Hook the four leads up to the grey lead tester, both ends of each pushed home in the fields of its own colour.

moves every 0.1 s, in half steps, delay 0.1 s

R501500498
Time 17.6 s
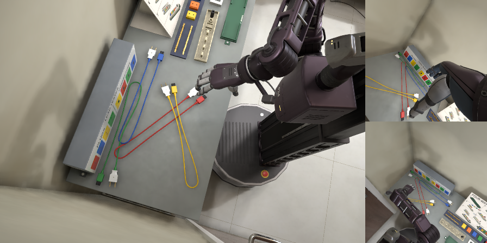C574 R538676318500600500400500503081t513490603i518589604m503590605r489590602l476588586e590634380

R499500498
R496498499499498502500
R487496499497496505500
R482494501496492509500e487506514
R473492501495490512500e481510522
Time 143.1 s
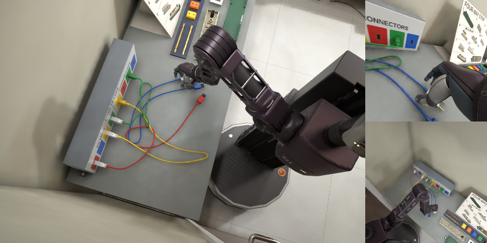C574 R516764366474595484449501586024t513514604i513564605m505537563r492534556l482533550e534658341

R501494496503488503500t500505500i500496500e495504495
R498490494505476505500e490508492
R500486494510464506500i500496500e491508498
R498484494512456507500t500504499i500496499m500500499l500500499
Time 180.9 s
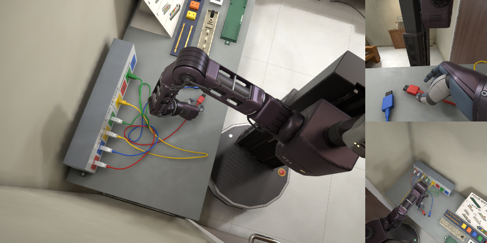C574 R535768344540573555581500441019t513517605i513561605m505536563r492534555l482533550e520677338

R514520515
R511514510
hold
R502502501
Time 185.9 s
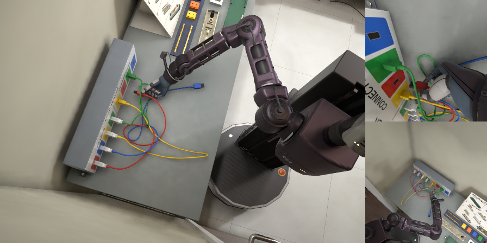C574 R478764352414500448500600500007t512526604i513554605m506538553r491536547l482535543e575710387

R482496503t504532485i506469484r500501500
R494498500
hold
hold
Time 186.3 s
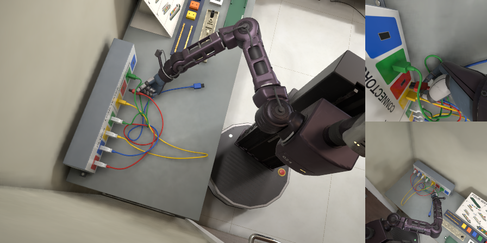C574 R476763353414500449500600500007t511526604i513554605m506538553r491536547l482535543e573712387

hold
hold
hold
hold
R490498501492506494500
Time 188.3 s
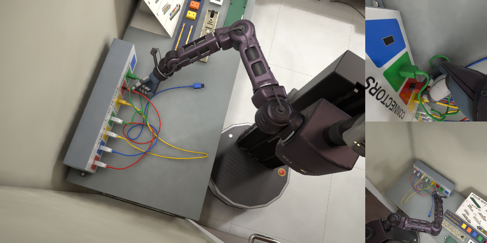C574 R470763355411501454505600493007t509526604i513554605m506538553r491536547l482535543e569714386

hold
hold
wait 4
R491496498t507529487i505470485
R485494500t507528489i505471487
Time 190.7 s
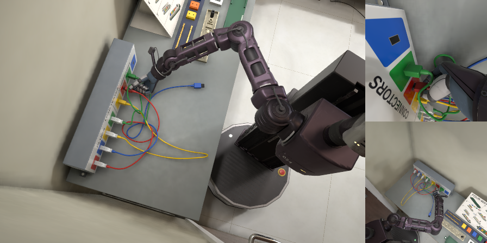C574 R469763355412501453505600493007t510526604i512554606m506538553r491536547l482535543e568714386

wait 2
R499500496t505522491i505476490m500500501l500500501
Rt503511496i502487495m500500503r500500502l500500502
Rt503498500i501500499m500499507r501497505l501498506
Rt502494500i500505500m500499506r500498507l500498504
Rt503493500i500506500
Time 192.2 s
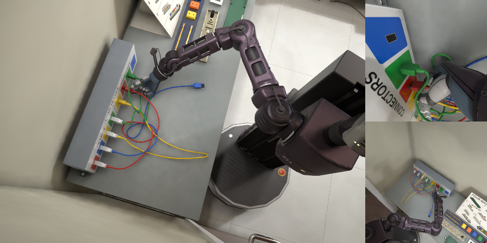C574 R472763354413500451502600496019t514517605i513560605m505536562r492534556l482533550e571711387

R507478494507496504500
R494474500t500501500
R480480503t499500500
R473484507
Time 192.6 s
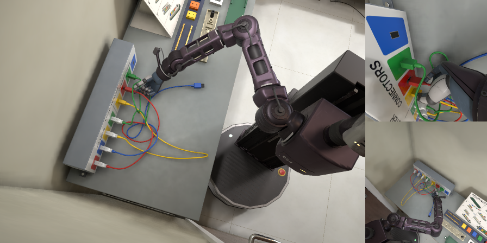C574 R473759354414500450500600500017t514519604i513561606m505536562r492534556l482533550e571708387

R473484507
R471482508i502494500
R471482508i502491499
R469482506t499495501i503488499
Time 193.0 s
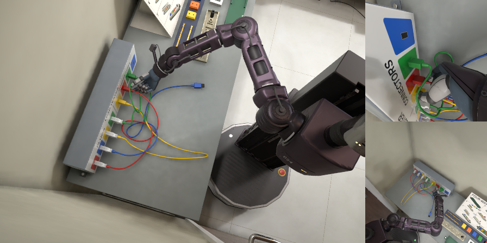C574 R471757355414502449502600500018t513522604i511569606m505536562r492534556l482533550e569710386

R467482507t499494501i504484499
R467486507t499493502i504480499
R469488506t499491501i505476498
Ri505473497
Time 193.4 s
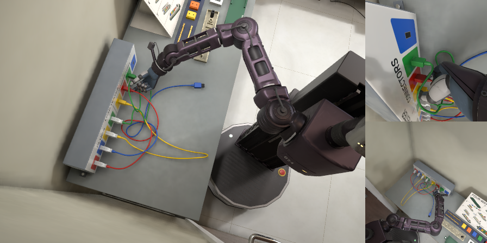C574 R470756355415504448505600499019t513523604i510574605m505536563r492534556l482533550e569710386

Rt499490501i506470496
Rt499489501i506467495
Ri506465494
Rt498489501i506463493
Rt499489501i507461492
Rt499489501i507461491
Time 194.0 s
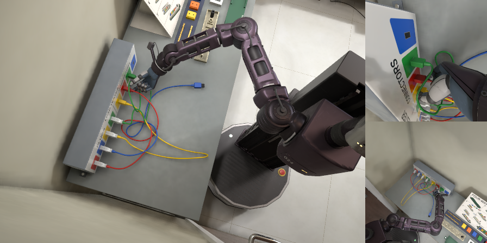C574 R470757355415504448506600499022t513519605i510571606m505536563r492534556l482533550e569710386

Rt499489501
Ri507461490
Ri507461489
R467484507504504514500
hold
R469484506
Rt499491500
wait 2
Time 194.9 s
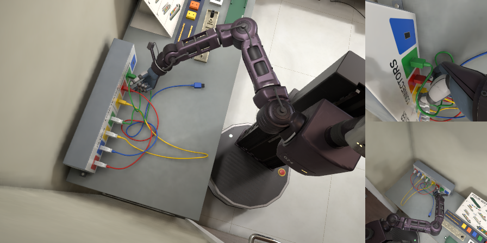C574 R470757355415504447506600499023t513518604i510571606m505536563r492534556l482533550e569710386

hold
Rt499492500
hold
hold
hold
hold
Rt499493501
hold
hold
hold
hold
hold
hold
hold
Rt499493501
hold
Rt499494500
hold
hold
hold
hold
hold
Rt499494501
hold
hold
hold
Rt499494500
hold
hold
hold
hold
Rt500495501
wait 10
Rt500494501
hold
Rt500497500i508476496
R484496502t501513496i505480497m500500498r500500499l500500499
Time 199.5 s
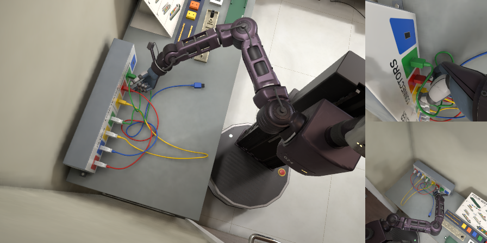C574 R470757355415505447506600499021t513520604i510571606m505536563r492534556l482533550e569710386

R503510497t503530488i506466491m500500497r500500497l500500498
R517514508t506540477i509452481l501500498
R525504522t505533480i508456480m500500497l501500498
R544482526t498469510i500505502m500500502r500500502l500500501
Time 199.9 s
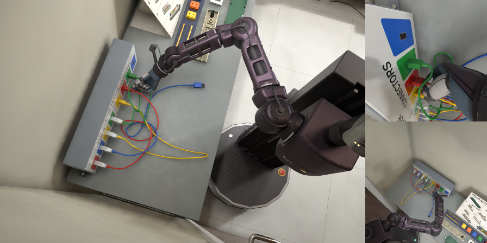C574 R472759357414501449501600500000t515548593i514552603m505536560r492534553l482533548e573711387

R567476518t498459512m500500502r500500502
R562462508t498454509
R546448502t499473502m500500502r500500501l500500501
R531446498498500499500t499500500
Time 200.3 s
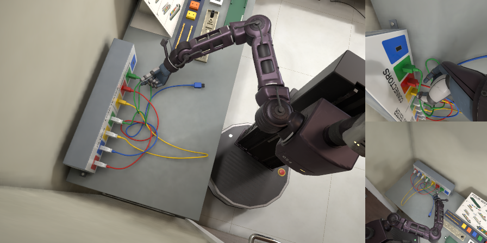C574 R483753360414500450500600500027t513508605i513560606m505536561r492534555l482533549e585706389

R525462500493510489500t500511500e486374487
R521482501490520478500t501513500m500501500
R523496500487530466500
R527496499482534461500
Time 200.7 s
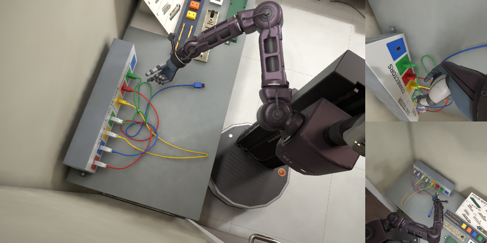C574 R488747361410507457510599495021t513515605i513561606m505536562r492534555l482533550e582683385

R529496499482536457500
R529496499484538455500
R528496497484538455500
R528498497486538454500
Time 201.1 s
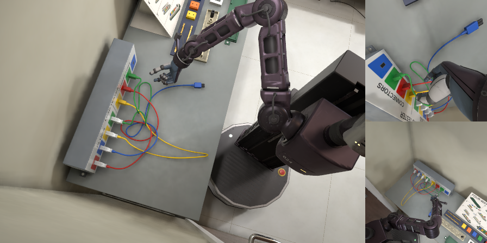C574 R493747362407531479536591477019t513517605i513561606m505537562r492534555l482533550e575666376

R526498497486536454500
R526498497487538452500
R526498497489538451500
R525500500492538453500
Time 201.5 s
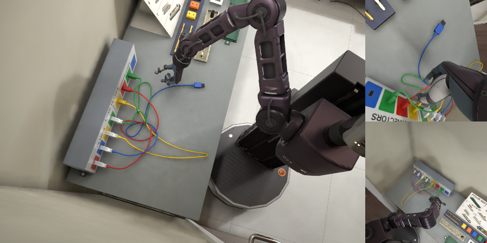C574 R499748362419559498554572457019t513517605i513561606m505537562r492534555l482533550e566655365

R524502498492538455500
R524502498492538455500
R524504498494538454500
R524504498494538454500
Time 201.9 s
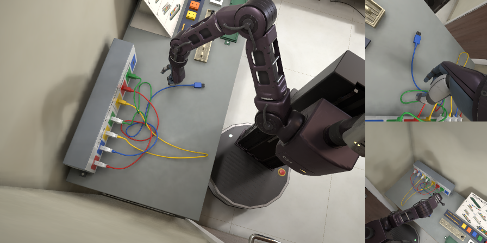C574 R505749363444582513560550438019t513517605i513561606m505537562r492534555l482533550e555651356

R525506500496540453500
R525506500496540453500
R525508500498540455500
R525508500499542457500
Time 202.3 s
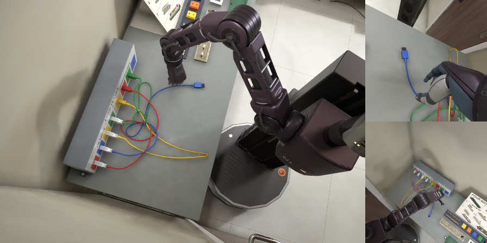C574 R511751363478595521553530421019t513517605i513561606m505537562r492534555l482533550e545654350

R525510500499544457500
R525512500499544457500
R525516500499544459500
R525516502500544461500
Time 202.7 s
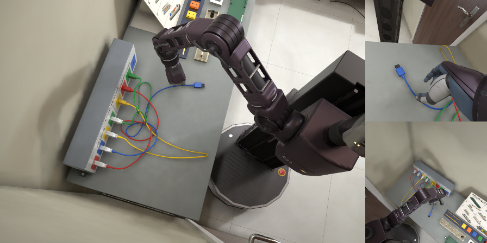C574 R517754364514597521533515407019t513517605i513561606m505537562r492534555l482533550e536661349

R525516502500542463500
R525516500501540467500
R523518500503534472500
R522520498503528479500
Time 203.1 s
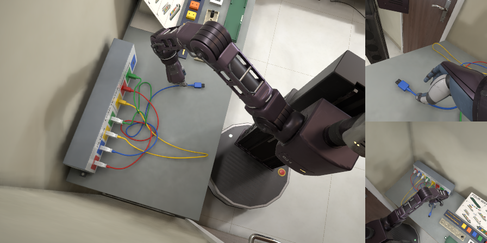C574 R523757364542590513508511401019t513517605i513561606m505537562r492534555l482533550e531669350

R524524498501518487500
R526528497
R518520497
hold
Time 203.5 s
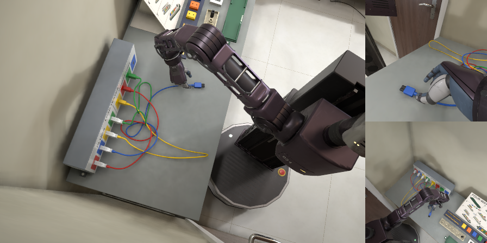C574 R528762364551586508498511401019t513517605i513561606m505537562r492534555l482533550e530672352

hold
hold
R515518502
R528536505
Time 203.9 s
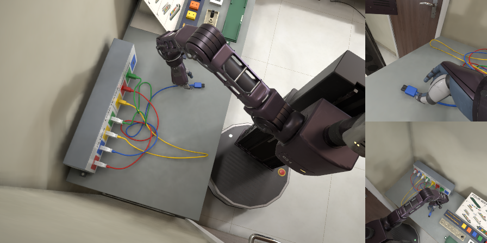C574 R529763364550586509499511401019t513517605i513561606m505537562r492534555l482533550e530673352

R530542504
R523534502
R516526500
R512516499
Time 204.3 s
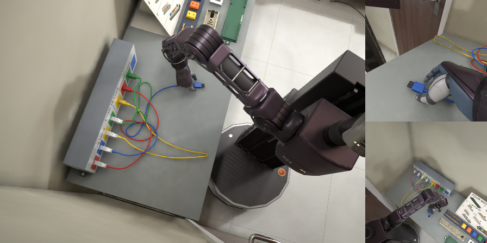C574 R534771365550586508499511401019t513517605i513561606m505537562r492534555l482533550e529677354

R506508498
R504502499
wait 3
Rt500506500i500494500
hold
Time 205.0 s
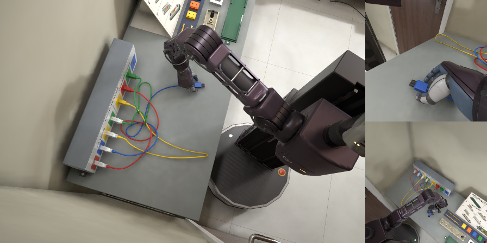C574 R534772365550586509499511401019t513517605i513561606m505537562r492534555l482533550e529678354

Rt500506500i500494500
Rt499506500i500494500
Rt499503500i500494500
Rt501512496i502488496m500500499r500500499l500500499
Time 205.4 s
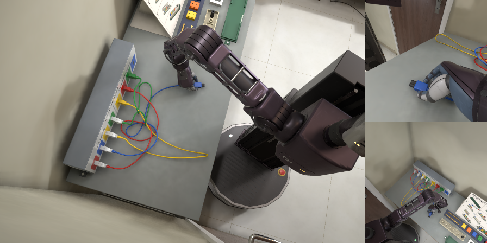C574 R534772365550586509499511401010t513523605i513555606m505537562r492534555l482533550e529678354

Rt503524491i504477490m500500497r500500498l501500498
R499500498t504533484i506469483
R491494498501500498500i505470484m500500497r500500498l501500498
R473484499500502494500t504532485i506469484m500500497r500500498l500500498
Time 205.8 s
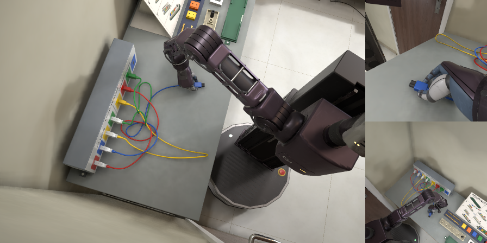C574 R534772365550586509499511401008t513525604i513553605m505537559r492534553l483533548e529678354

R456474499502492493500r500500498
R448468499503476495500i506469484m500500497r500500498l500500498
R446466500504462501500
R448468499504454507500m500500498r500500498l500501498
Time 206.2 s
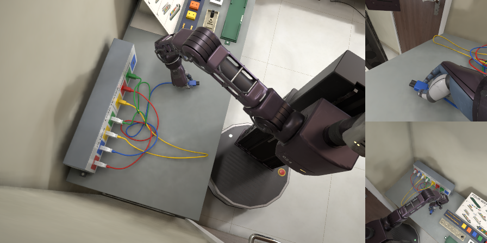C574 R525767366552584515509512401007t513525605i513553605m505537556r492534551l482533546e527677352

R455472502505450511500m500500498r500500498
R459474502506450515500
R464478503505450519500m500501498r500501498l500501498
R468480502504452522500
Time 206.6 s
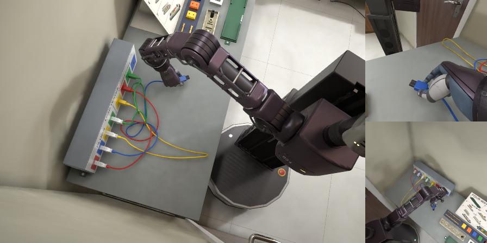C574 R516761367537587534540518410007t513525605i513553605m505537554r492534549l482534544e527673347

R472482503502452524500
R474484505501454529500
R479486506502456531500r499501499
R481488505500458533500
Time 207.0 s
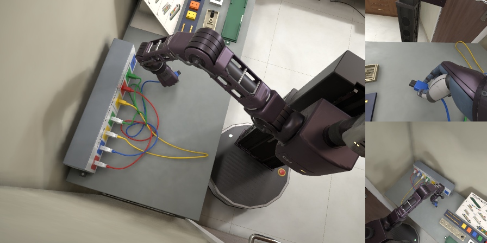C574 R509758368508590543563529428008t513525605i513553605m505538553r492535548l482535543e531665345

R481490505499460533500
R481492507499462535500
R484492508500462537500
R486494508498464538500
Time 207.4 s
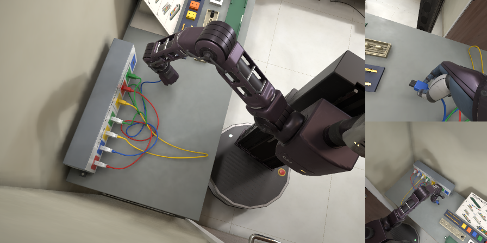C574 R504757370475588540572545447008t513525605i513553605m505538553r491535547l482535543e538658347

R486496508496464538500
R486498510496464538500
R486500510496464540500
R488502509496466540500
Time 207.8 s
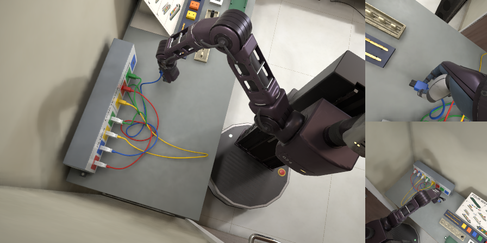C574 R499756372443578527569563464008t513525605i513553605m505538553r491535547l482535543e548655354

R488502509494466541500
R486502510494466541500
R488504509496466540500
R487506512496466540500
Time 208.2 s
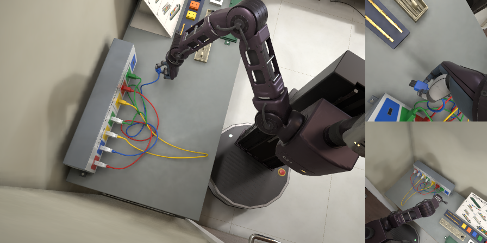C574 R496756374419558508555580476008t513525605i513553605m505538553r491535547l482535543e560660368

R487508512496466540500
R486508510496464540500
R486508510498464538500
R486510508498464538500
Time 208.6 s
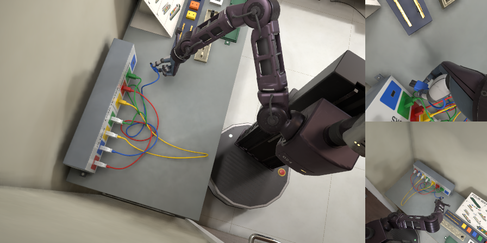C574 R492756376407534485536592485008t513525604i513553605m505538553r491535547l482535543e577678383

R484514508500464537500e555622537
R482514509500464539500e530602521
R482514509501462537500e509586510
R484512508503464534500e504584507
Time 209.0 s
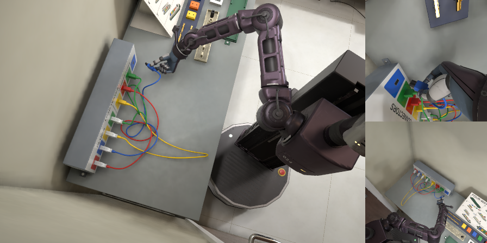C574 R489758377408509462513599491008t513525604i513553605m505538553r491535547l482535543e585700388

R482514511503466528500
R480516511503468518500
R480520511502472508500
R481518507503478503500
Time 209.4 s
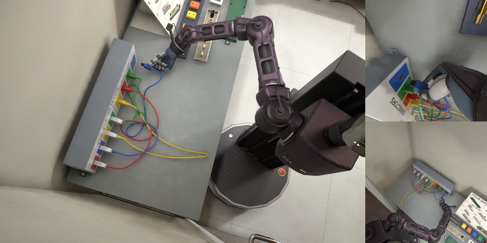C574 R486761379419495441499600493008t513525604i513553605m505538553r491535547l482535543e581714388

R489512505502484501500
R494504502
hold
R498498499
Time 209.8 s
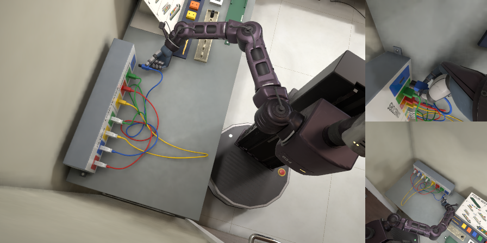C574 R484764381425495434498600494008t513525604i513553605m505538553r491535547l482535543e577717387

hold
R499498496
hold
Rt502531485r500501500
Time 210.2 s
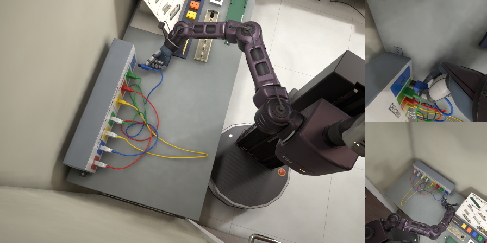C574 R483763381425495434498600494008t513525604i513553605m505538553r491535547l482535543e577717387

hold
hold
hold
hold
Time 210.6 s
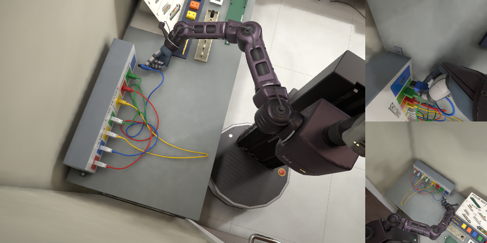C574 R483763381425495434498600494008t512525604i513553605m505538553r491536547l482535543e577717387

hold
hold
hold
hold
R491498504500504500500
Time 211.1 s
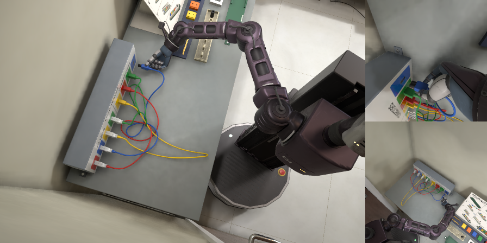C574 R483763381425495434498600494008t512525604i513553605m505538553r491536547l482535543e577717387

R484496508499508498500
R483496507
hold
R498498499
